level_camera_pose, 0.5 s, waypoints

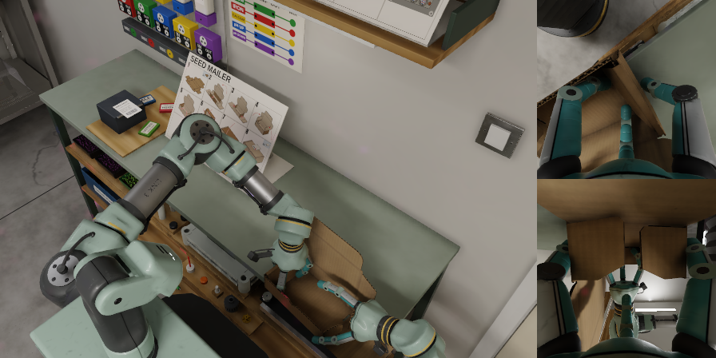R 153 1045 584, -67 43 60, -74 -45 -50, 136, tips 0 -78 147, 74 45 145, -55 32 151. L 48 1080 690, -4 100 5, -67 -7 74, 49, tips 0 31 147, 28 -17 147, -28 -17 147. Base. Camera 1106, 0 72 69, 100 0 0
R538761396433543560426455450136t500500500i500500500m500500500 L512770423496600505433493574049t500500500i500500500m500500500 B500500500

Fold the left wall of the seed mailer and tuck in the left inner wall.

R538761396433544560426455450134t500501500i498497501 L510771425503600497433504574033t500499499i492506499m509506500
